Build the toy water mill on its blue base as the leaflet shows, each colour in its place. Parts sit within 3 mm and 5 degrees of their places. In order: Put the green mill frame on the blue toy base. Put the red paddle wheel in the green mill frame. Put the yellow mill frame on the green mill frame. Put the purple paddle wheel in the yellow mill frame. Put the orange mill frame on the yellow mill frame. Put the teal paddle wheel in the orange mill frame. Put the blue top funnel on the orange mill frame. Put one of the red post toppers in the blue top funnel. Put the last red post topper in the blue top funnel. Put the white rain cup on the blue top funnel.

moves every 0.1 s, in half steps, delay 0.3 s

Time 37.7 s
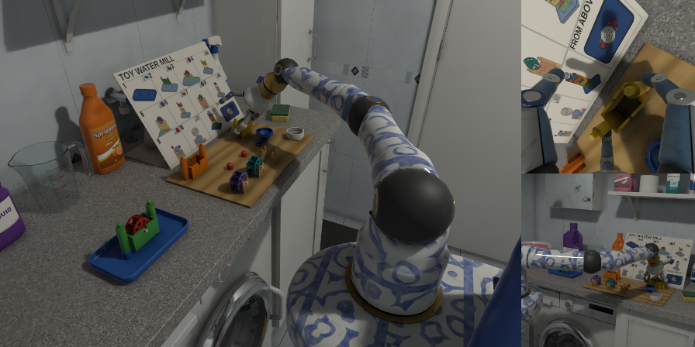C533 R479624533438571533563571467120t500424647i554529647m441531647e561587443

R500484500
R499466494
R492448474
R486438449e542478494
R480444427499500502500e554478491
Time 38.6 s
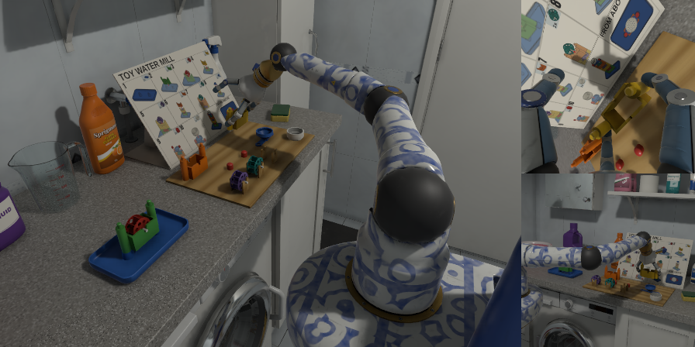C533 R476610520438570534562571467120t500424647i554529647m441531647e569581442

R473488400
R471488398
R470488397e508474493
R471490398e502474494
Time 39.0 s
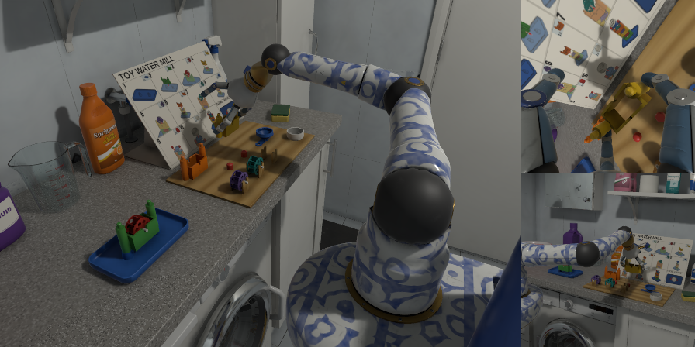C533 R470606498438570534562571467120t500424647i554529647m441531647e579575439

R472490401e494470495
R471488398497500500500e490474497
R471488398e484472498
R471488398e476470499
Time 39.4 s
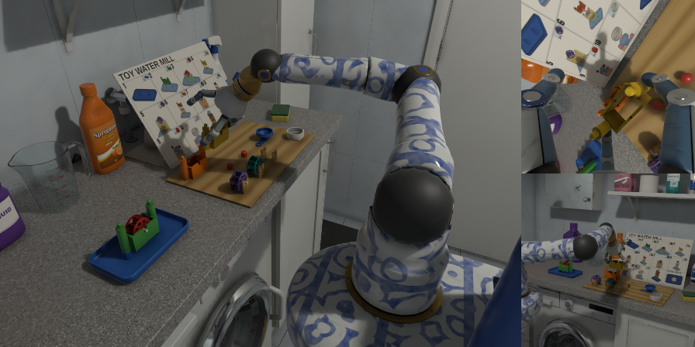C533 R464604475438570534562571467120t500424647i554529647m441531647e581568437

R471488398e467472500
R470488400e460470500
R470488400e453468500
R472488401e448468499
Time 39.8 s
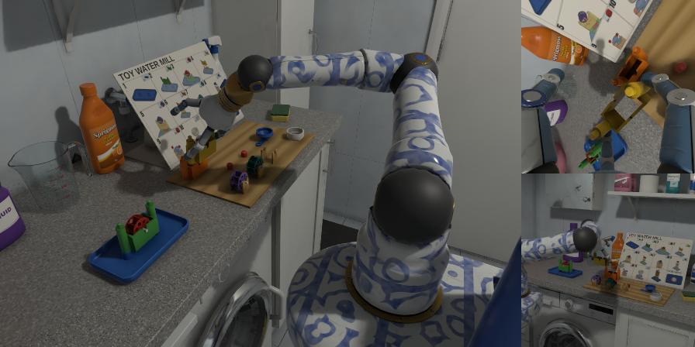C533 R458601453437570534562571466120t500424647i554529647m441531647e578562437

R472488401e445466496
R471488398e433466492
R473488400498500499500e428466489
R473488402e425464484
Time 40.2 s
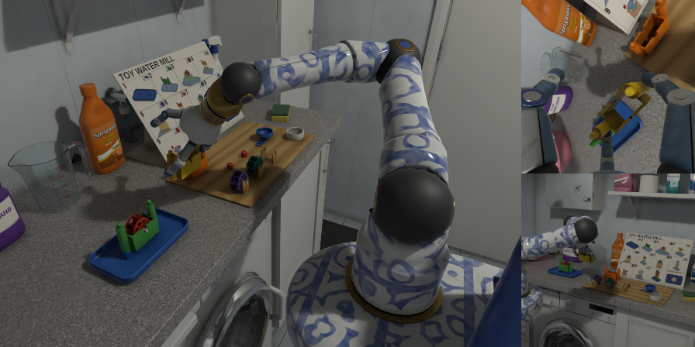C533 R451598430437570534562571466120t500424647i554529647m441531647e568555436

R474490405e423466479
R476492419e433472480
R481492436e446478479
R490494457
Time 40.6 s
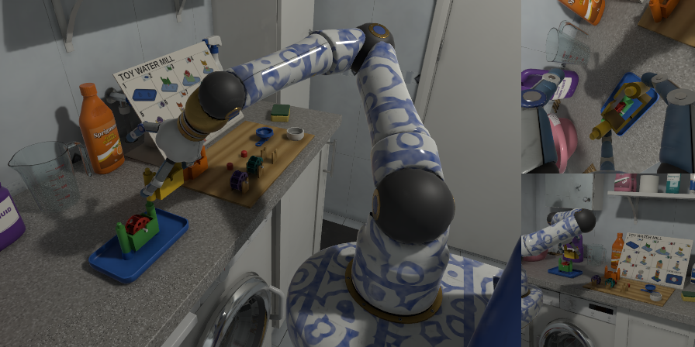C533 R445596408438571534562571466120t500424647i554529647m441531647e553547434

R494496475
R497498488
hold
hold
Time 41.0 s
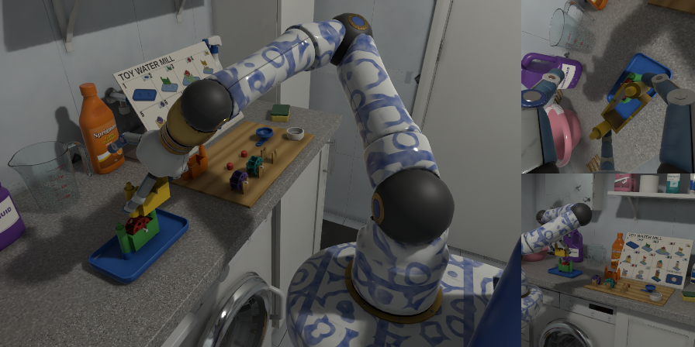C533 R442595396438571533562571466120t500424647i554529647m441531647e540541429

hold
hold
R487502508500500497500
R472506517499498494500
R459514522498498493500
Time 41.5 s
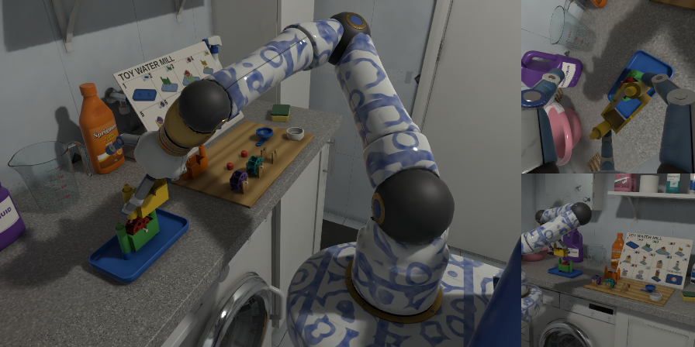C533 R441595395438571533562571466120t500424647i554529647m441531647e539541429

R455522524496498492500
R463528520498498493500e471524506
R479530512
R492528504
